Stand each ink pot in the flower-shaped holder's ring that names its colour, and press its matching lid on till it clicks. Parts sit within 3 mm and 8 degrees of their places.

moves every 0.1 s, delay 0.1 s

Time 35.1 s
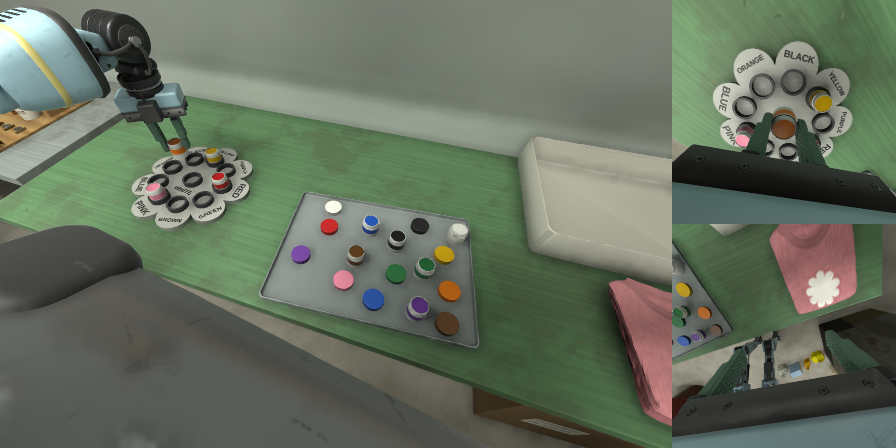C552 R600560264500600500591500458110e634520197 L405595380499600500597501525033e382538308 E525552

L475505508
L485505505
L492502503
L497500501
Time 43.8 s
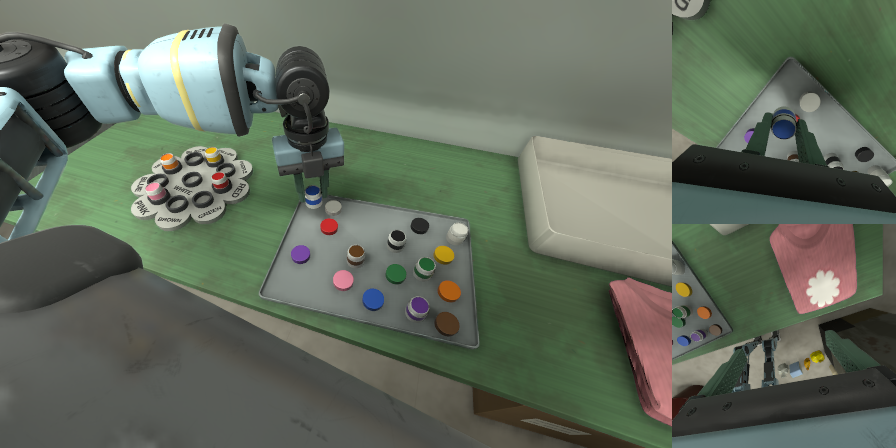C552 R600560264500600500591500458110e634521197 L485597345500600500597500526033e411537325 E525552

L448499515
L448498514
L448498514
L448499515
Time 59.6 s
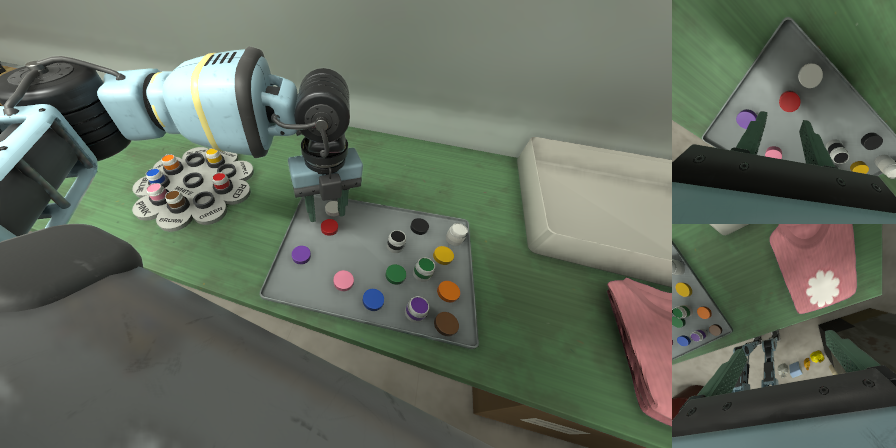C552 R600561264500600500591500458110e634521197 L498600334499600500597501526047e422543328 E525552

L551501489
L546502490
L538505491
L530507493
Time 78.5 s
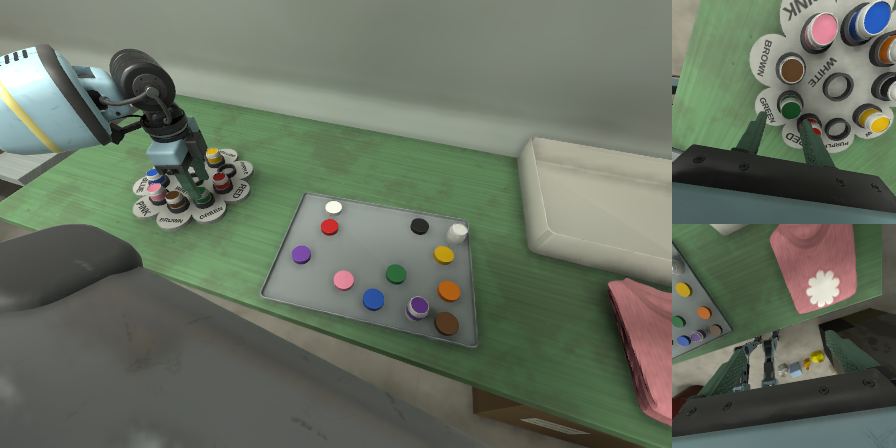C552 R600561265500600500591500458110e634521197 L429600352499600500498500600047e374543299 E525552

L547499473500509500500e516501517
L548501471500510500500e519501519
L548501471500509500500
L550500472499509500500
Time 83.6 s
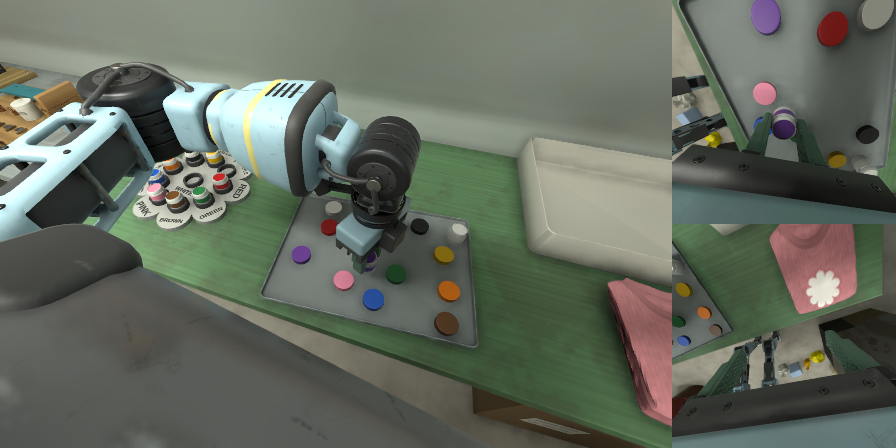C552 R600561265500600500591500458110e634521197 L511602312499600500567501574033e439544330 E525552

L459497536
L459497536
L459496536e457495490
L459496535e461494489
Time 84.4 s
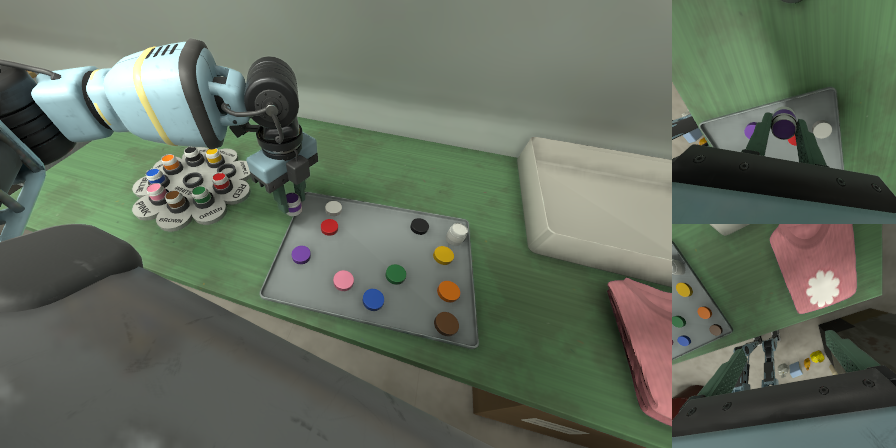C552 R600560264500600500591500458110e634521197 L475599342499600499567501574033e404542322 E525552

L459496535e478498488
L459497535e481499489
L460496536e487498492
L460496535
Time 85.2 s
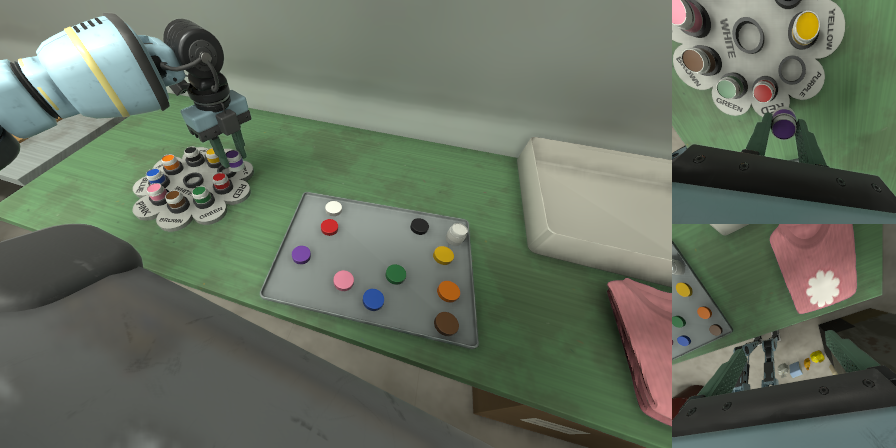C552 R600561265500600500591500458110e634521197 L440596372499600499567501574033e390541315 E525552

L477504521
L484505515
L491504509
L496501504
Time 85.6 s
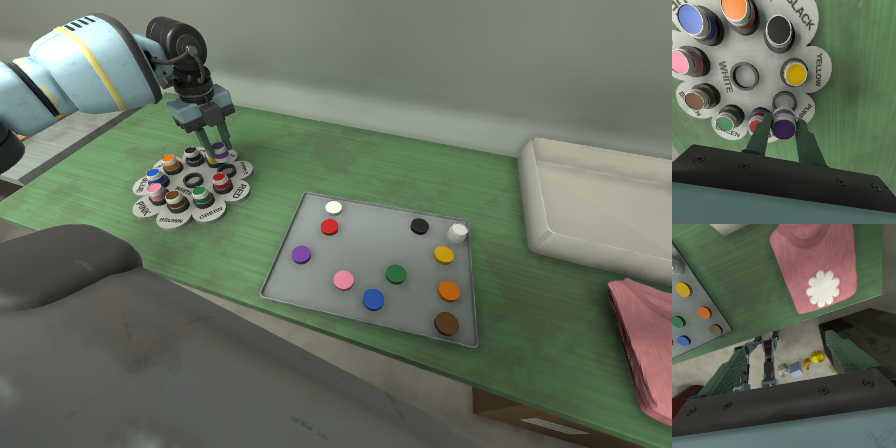C552 R600561264500600500591500458110e634521197 L431598380499600499567501574033e391542315 E525552

L498500501
hold
L500500500
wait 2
L500505500
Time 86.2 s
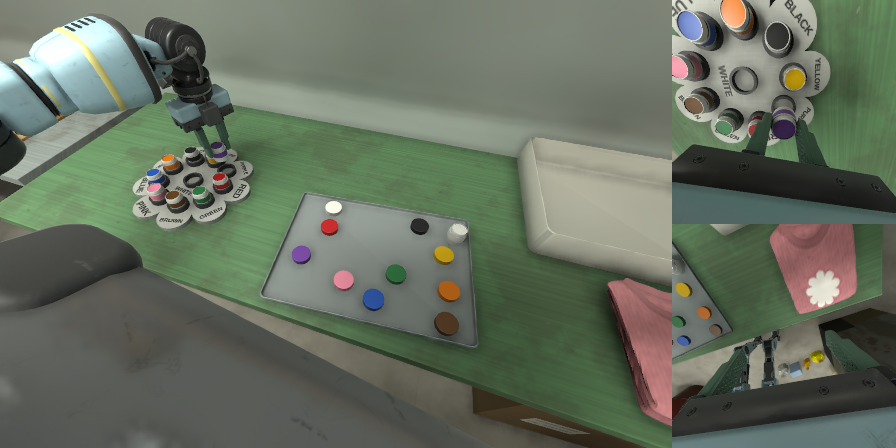C552 R600561265500600500591500458110e634521197 L430598381498600500567501574033e391542315 E525552

L500511499
L500517499
L500519500
L500517500
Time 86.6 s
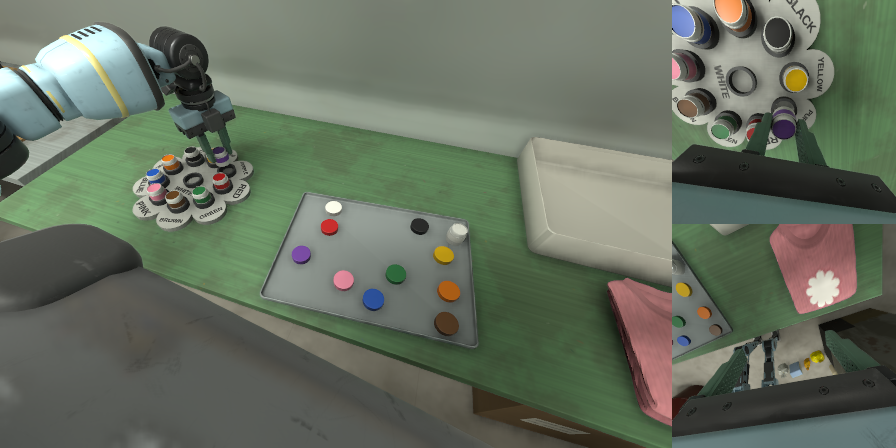C552 R600561265500600500591500458110e634521197 L430602380498600500567501574033e391543315 E525552

L500513500
L500510500
L501508500
L501504500
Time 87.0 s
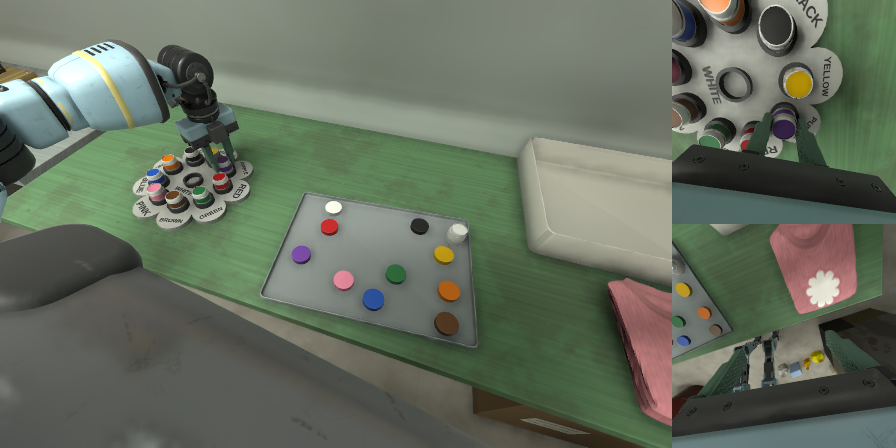C552 R600561265500600500591500458110e634521197 L430608380498600500567501574033e391545315 E525552

hold
hold
L500502500500500500514
hold
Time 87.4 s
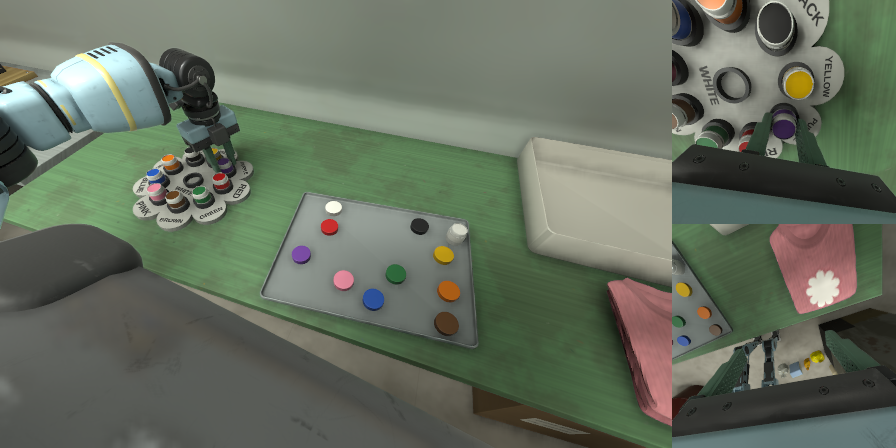C552 R600561265500600500591500458110e634521197 L430610380498600500567501574033e392546315 E525552

hold
hold
L500496500
L500491500e500493501
L502483499
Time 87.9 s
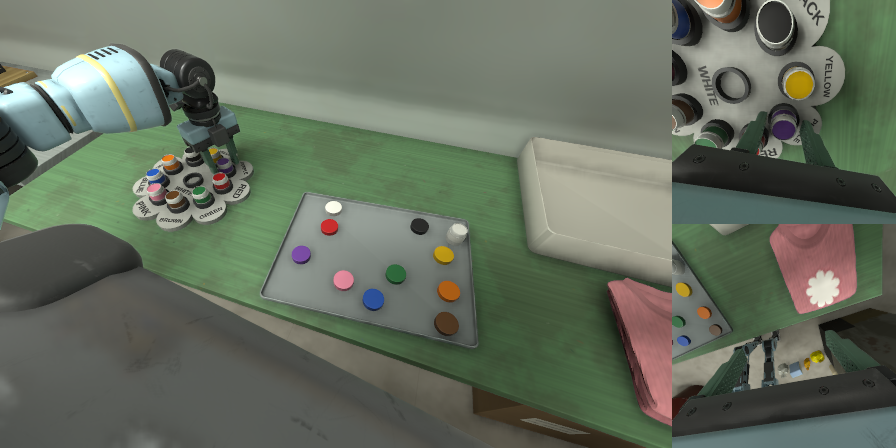C552 R600561265500600500591500458110e634521197 L430610380498600500567501574047e392546315 E525552

L506476497
L517478493
L533488487
L546496483
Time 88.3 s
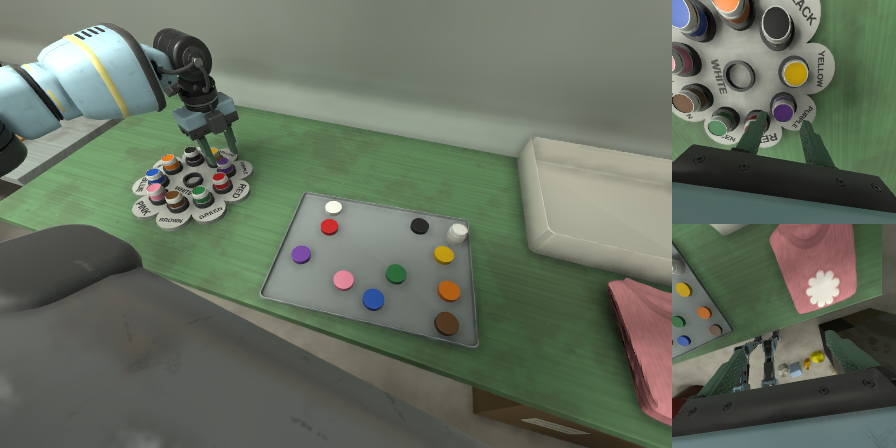C552 R600560264500600500591500458110e634521197 L434601379499600500567501574047e392542315 E525552

L552499481
L553500480
L553500479
L553500479e526498512
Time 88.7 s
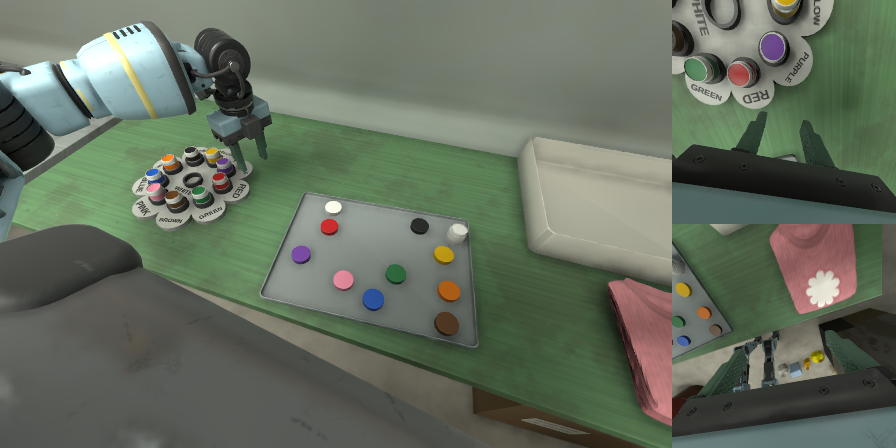C552 R600560264500600500591500458110e634521197 L455600371498600500567501574047e399542320 E525552

L553501479e530497513
L553500480
L553501480
L553499480
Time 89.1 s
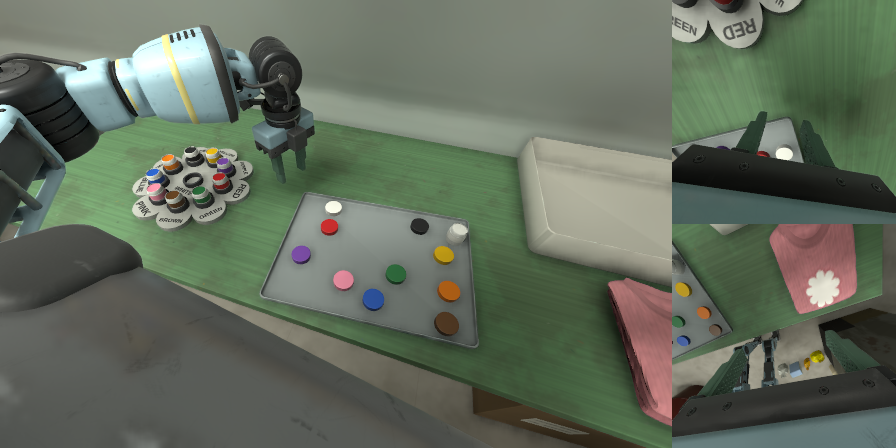C552 R600561264500600500591500458110e634521197 L477600363498600500567501574047e411542325 E525552

L552500479
L552500479
L553501479
L553500480
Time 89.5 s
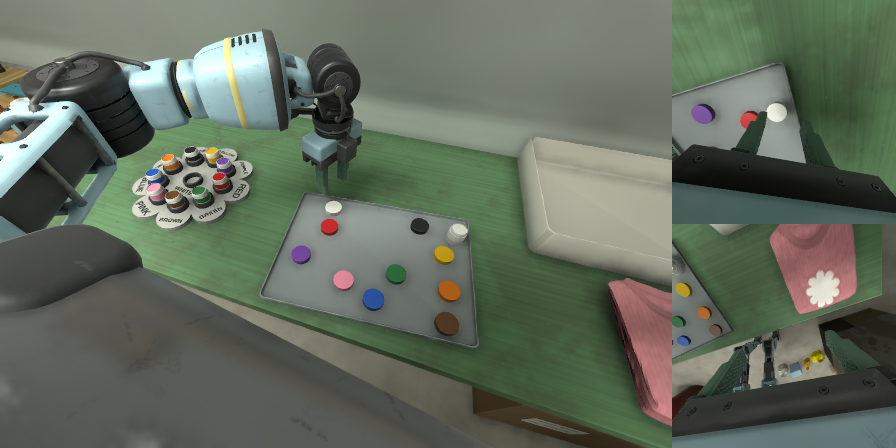C552 R600560264500600500591500458110e634521197 L497600355498600500567501574047e429543329 E525552

L553500480e547498499
L552500480e547497496
L552500480
L553501479
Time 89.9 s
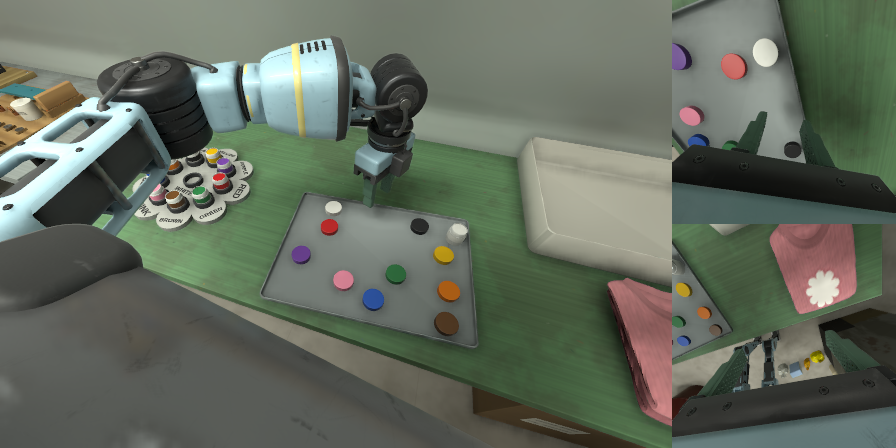C552 R600561265500600500591500458110e634521197 L523600346498600500567501574047e449543329 E525552

L553500479500501499500
L551501480
L547502482
L539505485
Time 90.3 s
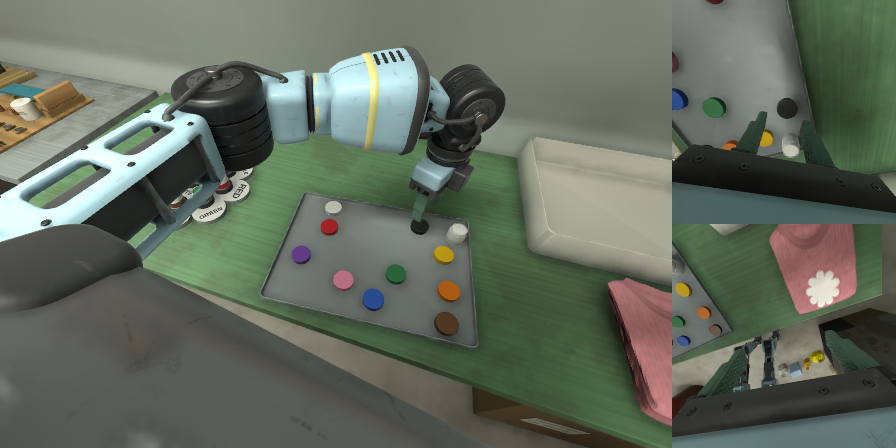C552 R600561264500600500591500458110e634521197 L545601337499600500568501574047e470543323 E525552

L530508488
L520508492
L512505495
L506503498
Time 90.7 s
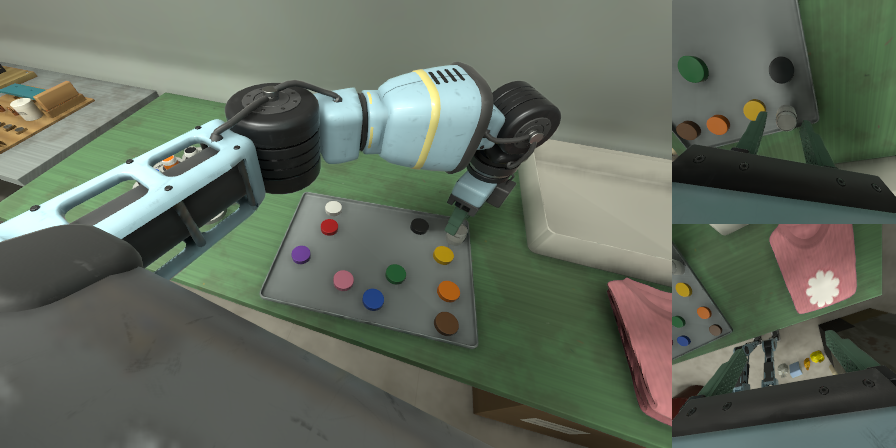C552 R600561264500600500591500458110e634521197 L559603332499600500568501574047e484545316 E525552

L502501500
hold
hold
L500500500
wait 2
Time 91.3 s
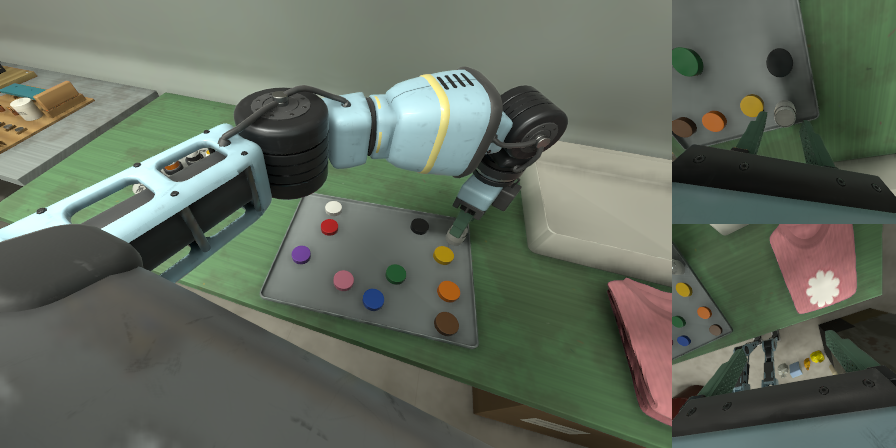C552 R600561264500600500591500458110e634521197 L561604332499600500568500574047e486545315 E525552

L500504500
L501509501
L501513501500499500500
L501514501
L500512500
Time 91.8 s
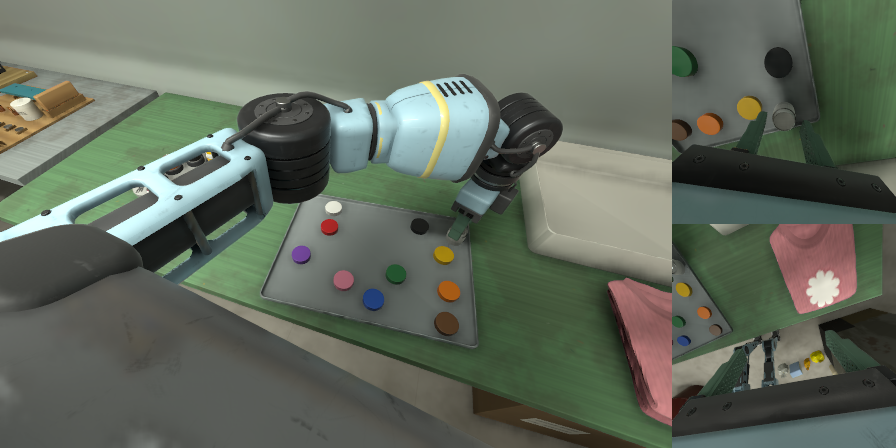C552 R600561264500600500591500458110e634521197 L561607332499600500567500574047e487547314 E525552

L500508500
L500504500
L500503500
hold
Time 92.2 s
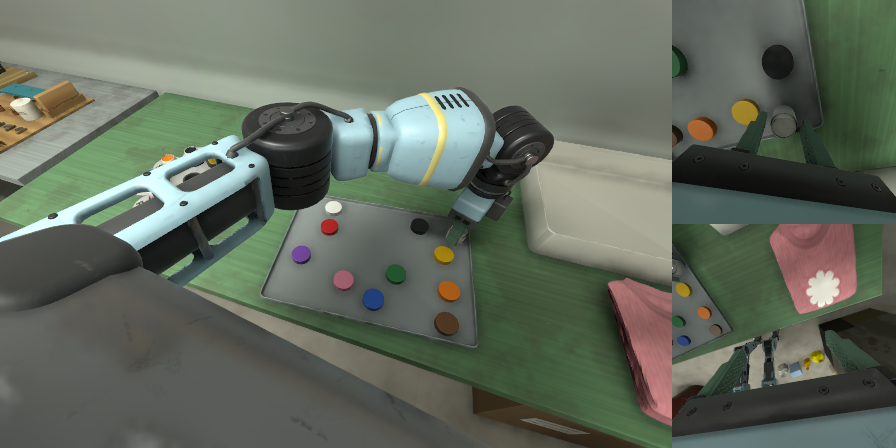C552 R600561264500600500591500458110e634521197 L561611332499600501567500574047e487549314 E525552

L500500500499500500482
hold
L500500500
hold
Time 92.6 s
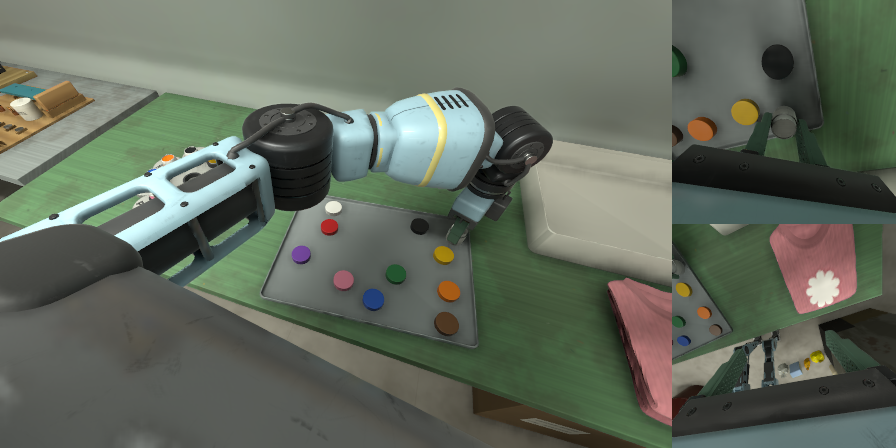C552 R600561264500600500591500458110e634521197 L561611332499600500567501574034e487549314 E525552

L500497500
L499492500500500500494
L494486502
L486482504
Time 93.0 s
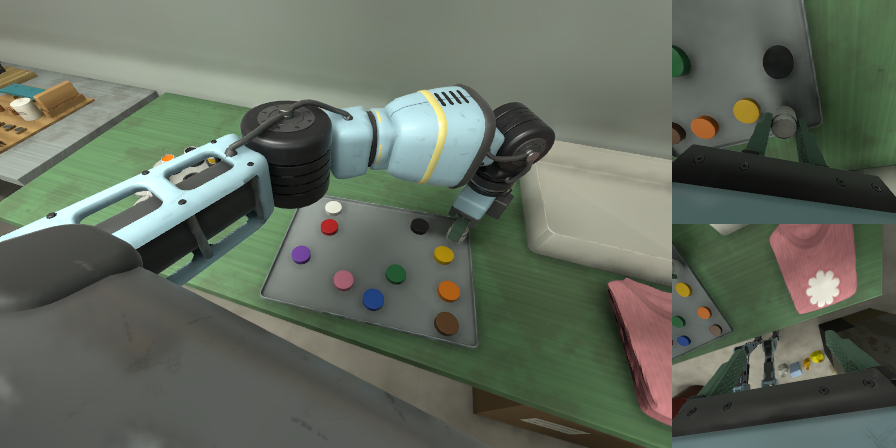C552 R600561264500600500591500458110e634521197 L561609332499600500567501574033e487548314 E525552

L475483507
L462489511500500500500
L451495514
L447496515
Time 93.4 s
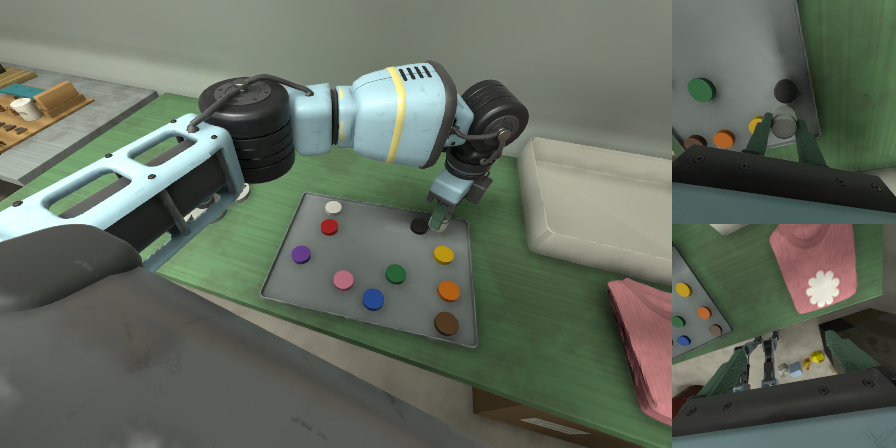C552 R600561264500600500591500458110e634521197 L548603336500600500567500574033e475545321 E525552

L446496515
L445496515
L445497515
L445497516
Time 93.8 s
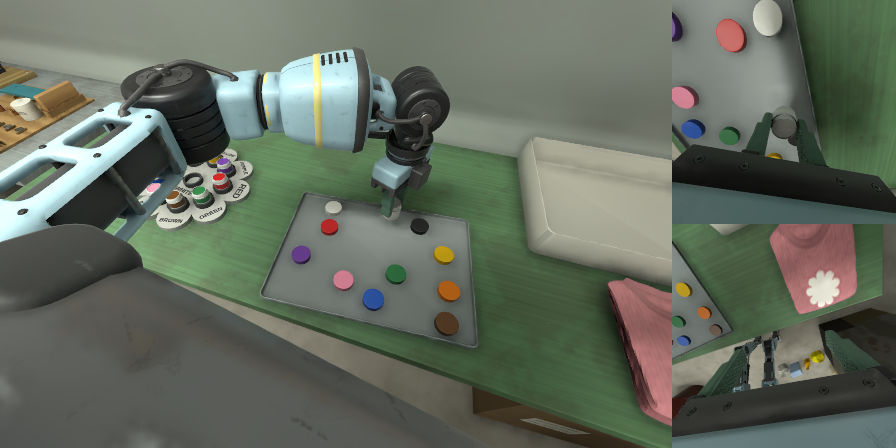C552 R600561264500600500591500458110e634521197 L528602341500600500567500574033e452544329 E525552

L445497516e448494501
L446497515
L446497515
L446497515
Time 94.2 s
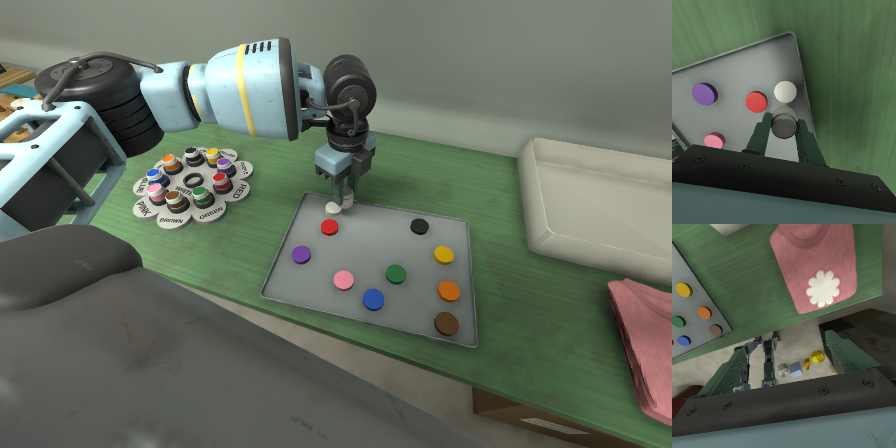C552 R600561265500600500591500458110e634521197 L501601348500600499567501574033e429543329 E525552

L446496515
L446497515
L446497515
L446497516
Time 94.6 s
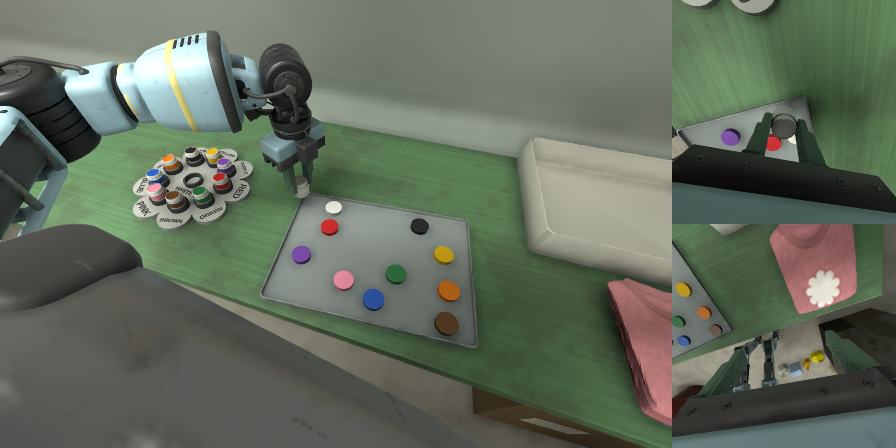C552 R600561265500600500591500458110e634521197 L478600354500600499567501574033e410542325 E525552

L446496516e465495483
L446496515
L446496515
L445496515
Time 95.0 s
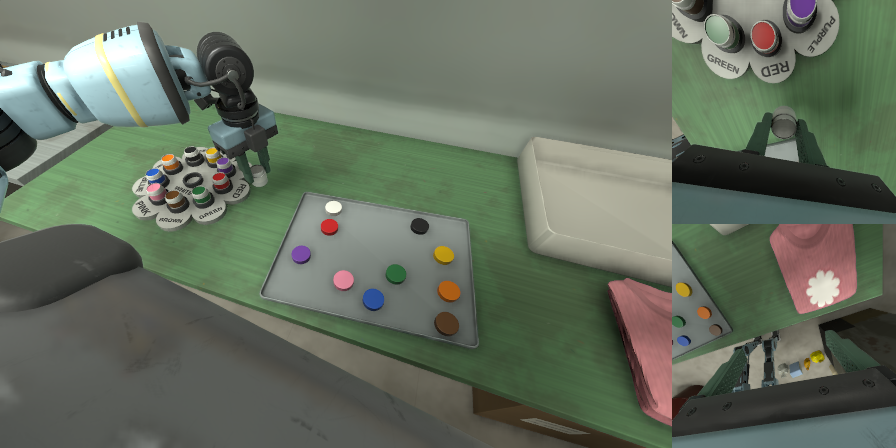C552 R600560264500600500591500458110e634521197 L454598360500600499567501574033e394541317 E525552

L445497515
L446497516
L448497515
L453498513
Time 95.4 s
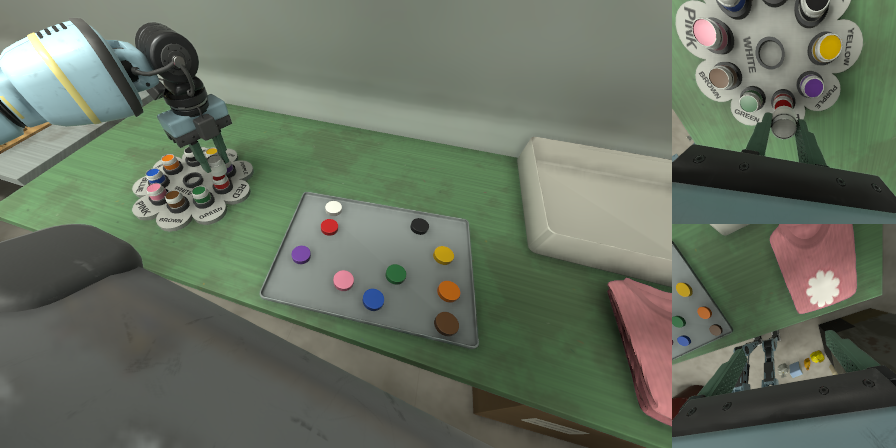C552 R600560264500600500591500458110e634521197 L433597366499600499567501574033e383541309 E525552

L459501512
L468504510
L478505506
L487504504
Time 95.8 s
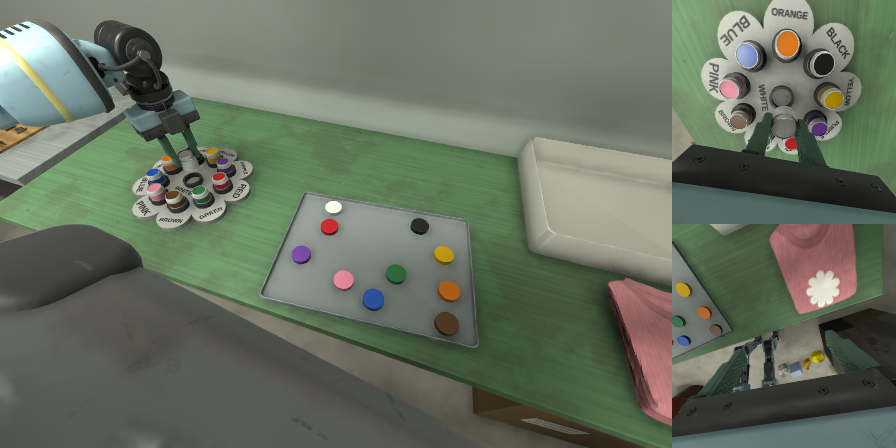C552 R600560264500600500591500458110e634521197 L415597371499600499567501574033e379542305 E525552

L494502502
hold
L500500500501500500500
hold
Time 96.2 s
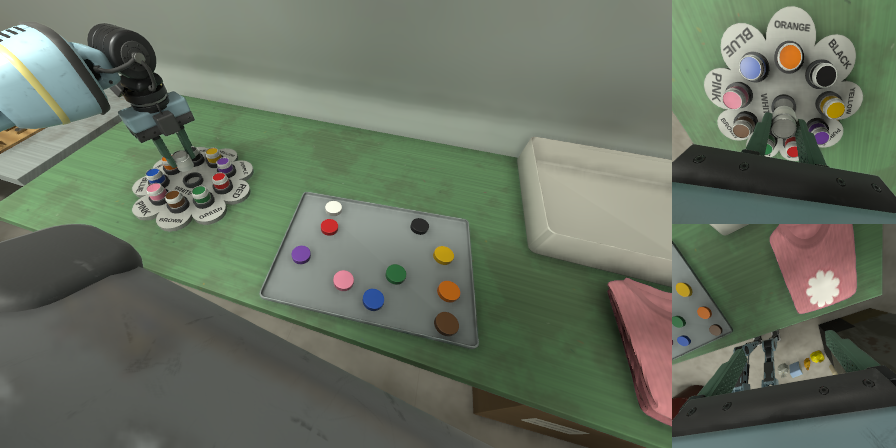C552 R600560264500600500591500458110e634521197 L412598372499600499567501574033e378542304 E525552

hold
hold
L500505500
L500511500e500498500
L500517500
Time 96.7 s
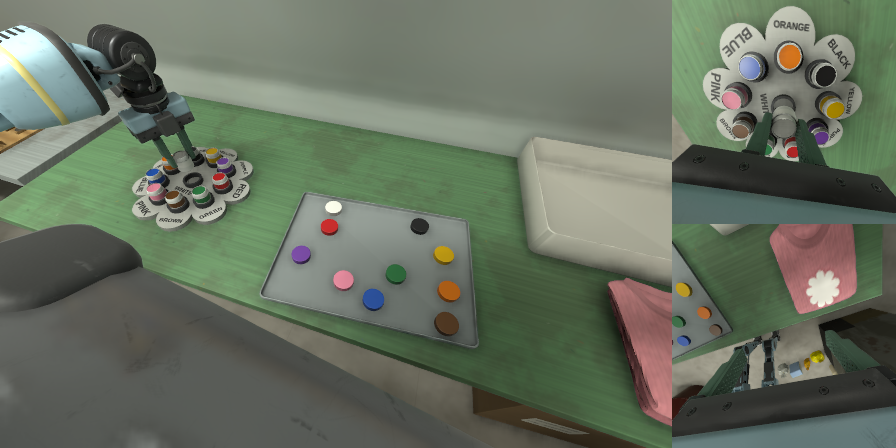C552 R600560264500600500591500458110e634521197 L412599372499600500567501574033e378542304 E525552

L500518500
L500517499
L500513500
L500510500
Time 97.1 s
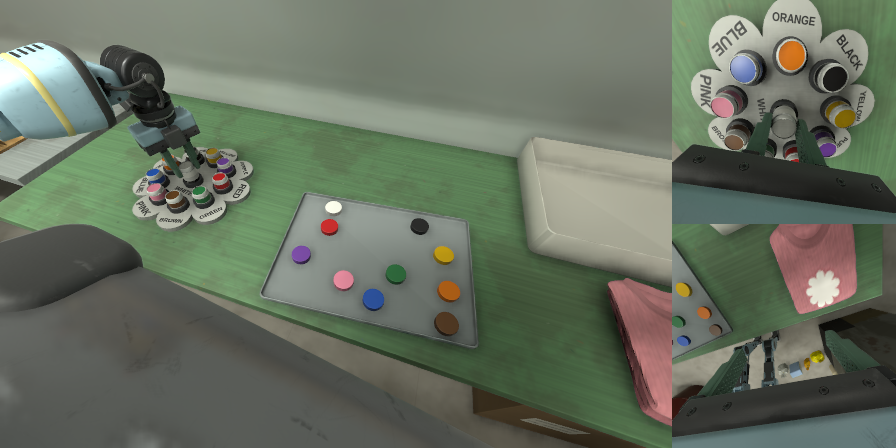C552 R600561264500600500591500458110e634521197 L412606372499600500567501574033e378543304 E525552

L500509500
hold
hold
hold
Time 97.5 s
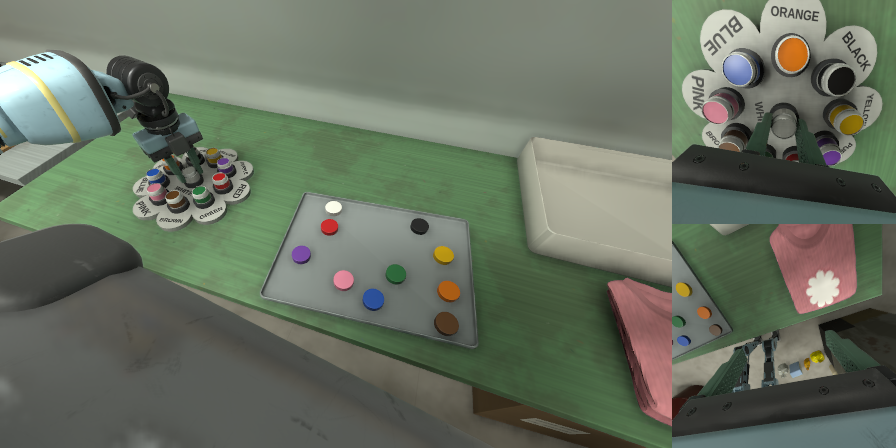C552 R600561265500600500591500458110e634521197 L412609372499600500567501574033e378544304 E525552

L500502500500500500514
hold
hold
hold
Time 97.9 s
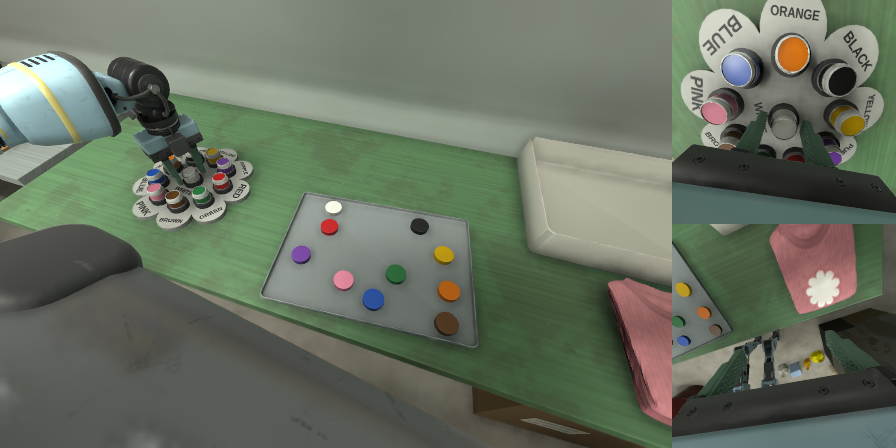C552 R600561264500600500591500458110e634521197 L412610372499600500567501574047e378544304 E525552

L500496500
L500491500
L502484499
L505477496
L514479489
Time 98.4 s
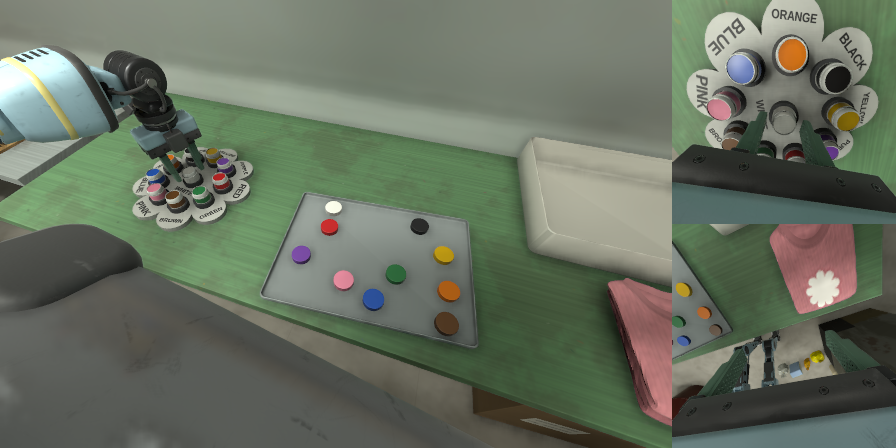C552 R600561264500600500591500458110e634521197 L412606372499600500567501574047e378543304 E525552

L527489480
L537499472
L542504468
L544504468
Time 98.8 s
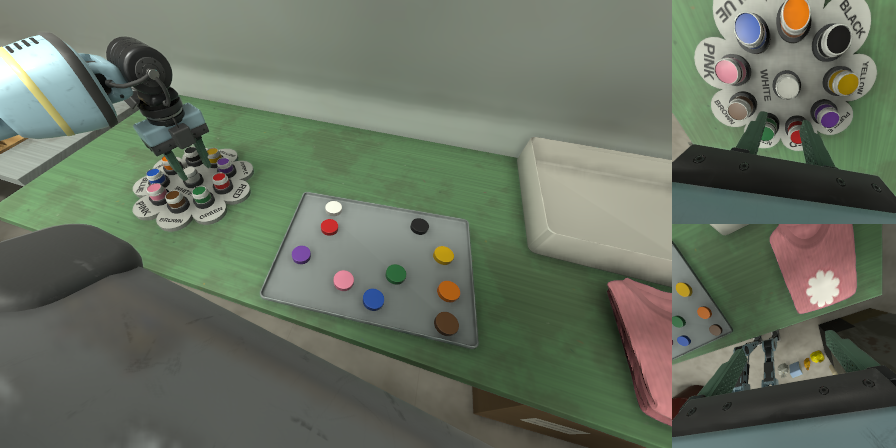C552 R600561265500600500591500458110e634521197 L421601366499600500567501574047e377542303 E525552

L544504468e509499509
L544505467e510499510
L544505467e514501513
L543506467e517502515
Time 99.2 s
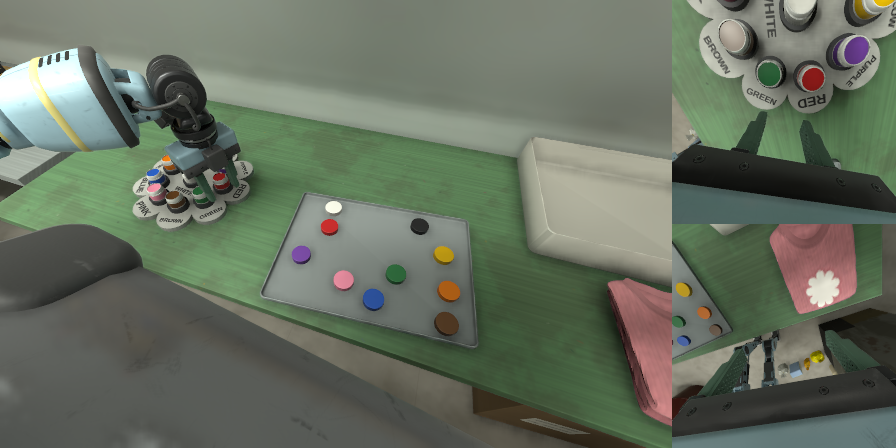C552 R600561265500600500591500458110e634521197 L442603350499600500567501574047e380542306 E525552

L543505468
L544505467
L544505467
L542505469
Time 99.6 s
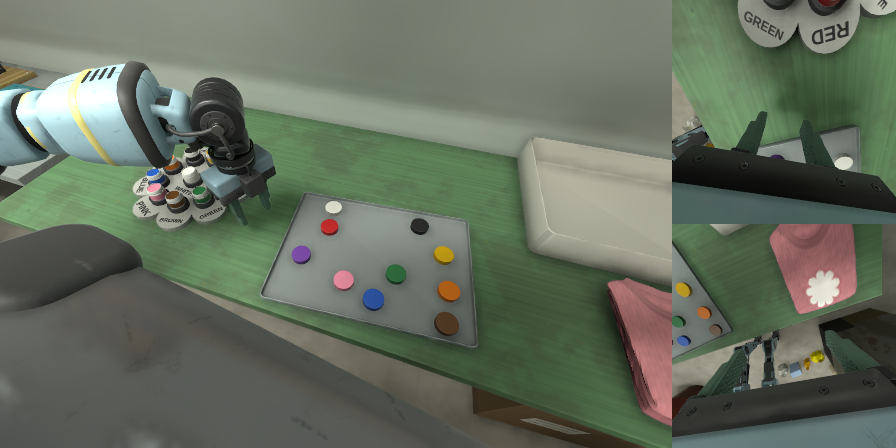C552 R600561265500600500591500458110e634521197 L461605336499600500567500574047e388543313 E525552

L538506472e531503518
L532507476e528502515
L525509482
L517509487
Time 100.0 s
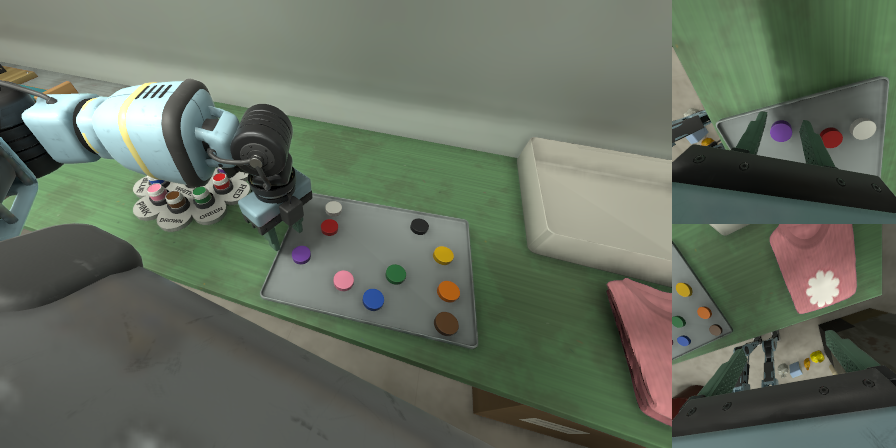C552 R600561265500600500591500458110e634521197 L477608324499600500567501574047e401545321 E525552

L510505492
L505503496
hold
hold
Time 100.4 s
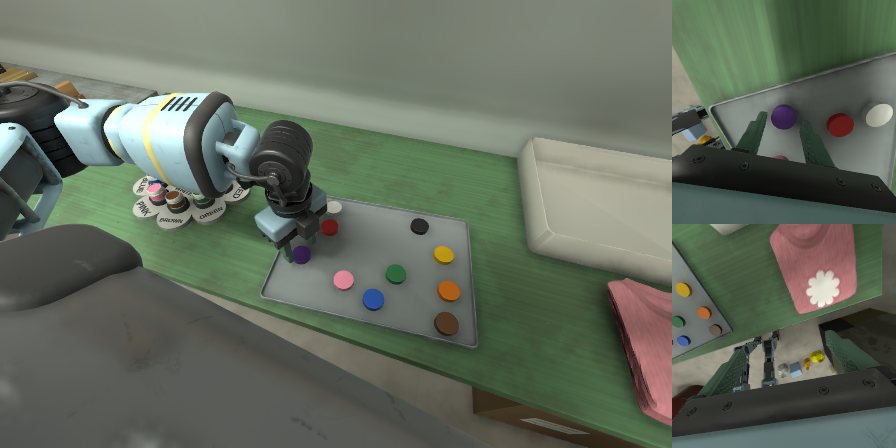C552 R600561265500600500591500458110e634521197 L482610321499600500567501574047e406547323 E525552

hold
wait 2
L500503500
L499507500
L499510500
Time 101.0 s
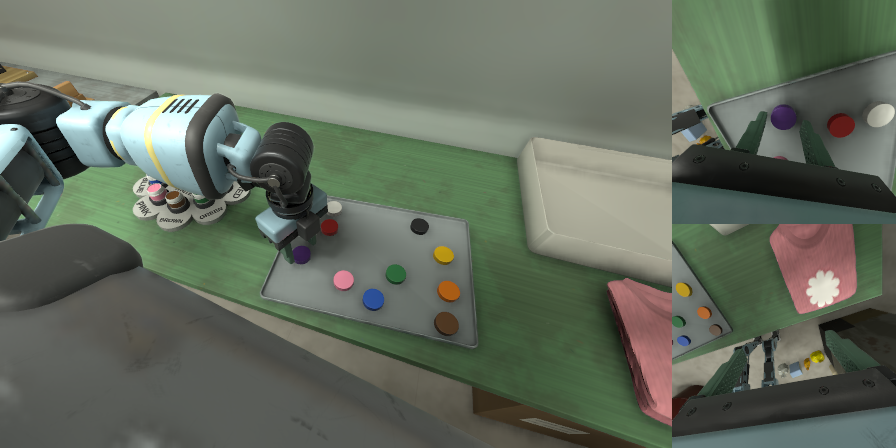C552 R600561265500600500591500458110e634521197 L482611320500600500567500574047e406547323 E525552

L500510500
L500508500
L500505500
hold
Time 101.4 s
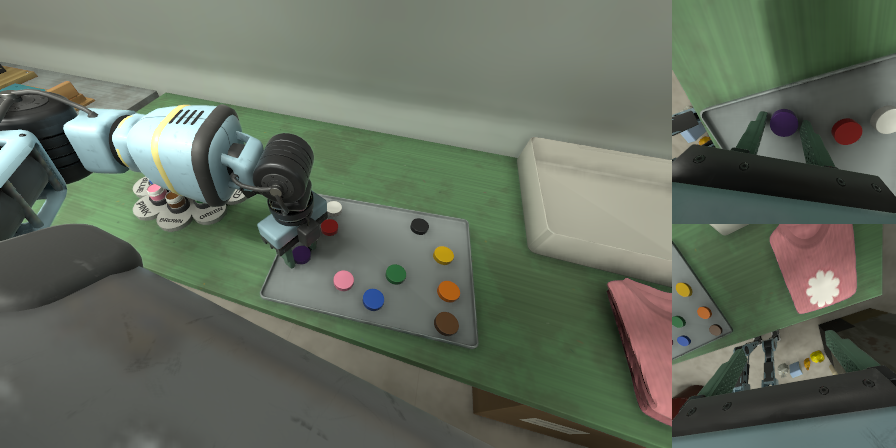C552 R600561265500600500591500458110e634521197 L482615320499600500567501574047e406549323 E525552

hold
L500500500500500500483
hold
hold
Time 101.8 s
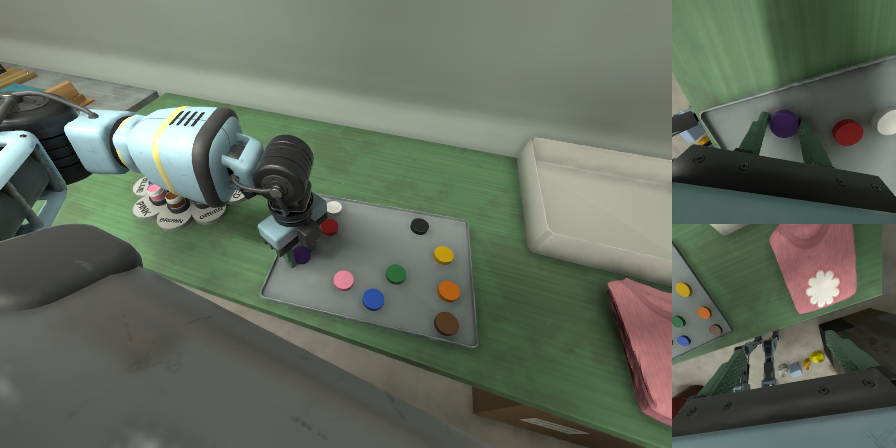C552 R600561265500600500591500458110e634521197 L482615320500600500567501574043e406549323 E525552

hold
L500499500
L500494501500500500492
L499488502
L494483507
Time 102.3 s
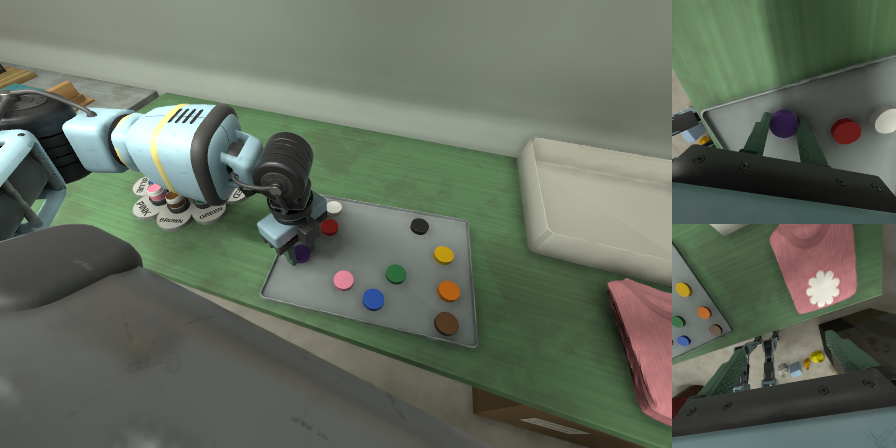C552 R600561265500600500591500458110e634521197 L482614321500600500567500574036e406549323 E525552

L488482514
L479485525
L471490534
L466494539
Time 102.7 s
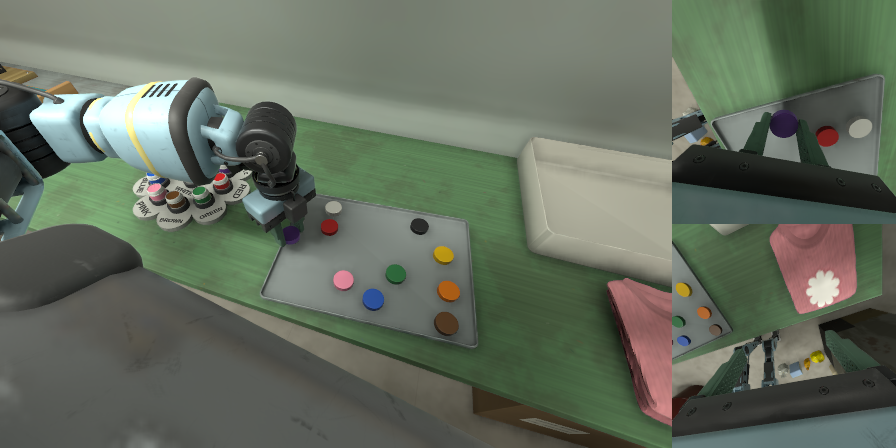C552 R600561265500600500591500458110e634521197 L477607327500600500567500574036e401546321 E525552

L464493541e477492487
L464493542
L465493542
L464493543
